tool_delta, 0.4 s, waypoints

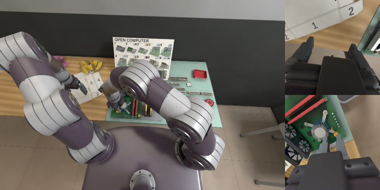R -147 702 302, 1 100 0, -35 0 -94, 21. L -400 656 383, 0 100 1, 100 0 -5, 94. Base. Camera 808, 0 88 48, 100 0 0

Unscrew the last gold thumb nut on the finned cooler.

R485510539499499509500 L500500500 B500500500
